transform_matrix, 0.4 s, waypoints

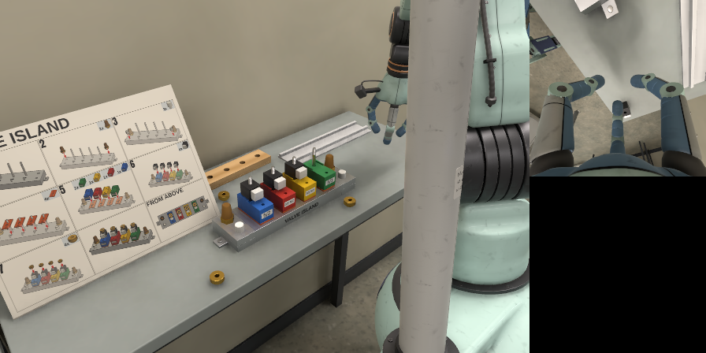R 305 -252 106, 7 0 -100, 58 -82 4, 44, tips 0 -30 146, 26 15 146, -26 15 146. Base. Camera -241 555 586, 66 -52 -54, -63 -78 -3
matrix: 0.813 0.577 0.070 0.305 0.579 -0.815 -0.003 -0.252 0.055 0.043 -0.998 0.106; gripper: 0.044; thumb: 0.000 -0.030 0.146; index: 0.026 0.015 0.146; middle: -0.026 0.015 0.146
base: 0.000 0.000 0.000

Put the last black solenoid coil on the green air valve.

matrix: 0.960 -0.277 0.045 0.296 -0.278 -0.961 -0.005 -0.297 0.044 -0.008 -0.999 0.101; gripper: 0.045
